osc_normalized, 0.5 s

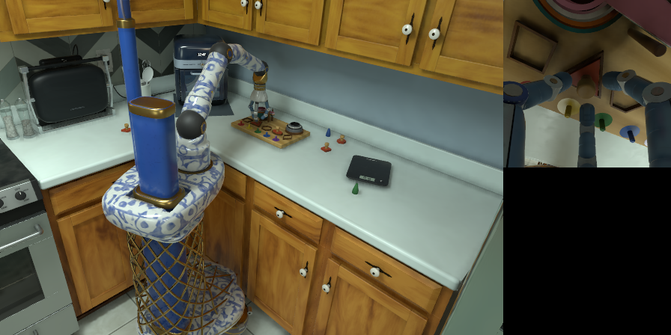R 620 -49 71, -1 0 -100, -37 -93 0, 36, tips 0 -26 146, 23 13 147, -22 13 147. Base. Camera -1049 -700 795, 81 32 -50, 40 -92 4

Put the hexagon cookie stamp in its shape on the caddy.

[0.079, -0.484, 0.147, -0.111, -0.162, 0.097, 0.49, 0.000, 0.000, 0.000, 0.000, 0.000, 0.000, 0.000, 0.000, 0.000, 0.000, 0.000, 0.000]
